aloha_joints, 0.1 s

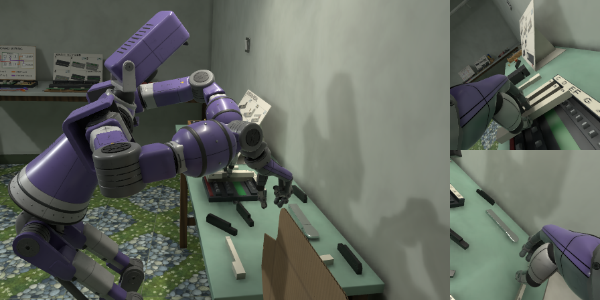R joints 146 85 -106 111 -93 61 -167, 499 -365 974, 0 -1 -100, 97 25 0, 27, tips 15 26 124, 24 68 125, 6 68 126, -10 40 66. L joints 138 -1 -119 89 100 -110 170, 470 48 895, 2 20 -98, -3 -98 -20, 9, tips 14 -34 124, 23 -58 125, 6 -58 126, -10 -43 55. Torso joints 353. Base. Camera 192 -1229 1415, 19 93 -32, 98 -18 5
[2.411, -0.023, -2.075, 1.555, 1.748, -1.923, 2.976, 0.09, 0.014, -0.034, 0.124, 0.023, -0.058, 0.125, 0.006, -0.058, 0.126, -0.010, -0.043, 0.055, 2.549, 1.488, -1.845, 1.933, -1.624, 1.067, -2.921, 0.28, 0.015, 0.026, 0.124, 0.024, 0.068, 0.125, 0.006, 0.068, 0.126, -0.010, 0.040, 0.066, 0.353, 0.000, 0.000, 0.000]

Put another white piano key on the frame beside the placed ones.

[2.396, -0.024, -2.075, 1.551, 1.736, -1.921, 2.980, 0.00, 0.015, -0.045, 0.120, 0.023, -0.052, 0.124, 0.006, -0.053, 0.123, -0.010, -0.043, 0.055, 2.548, 1.488, -1.846, 1.933, -1.625, 1.065, -2.921, 0.28, 0.015, 0.026, 0.124, 0.024, 0.068, 0.125, 0.006, 0.068, 0.125, -0.010, 0.040, 0.066, 0.353, 0.000, 0.000, 0.000]
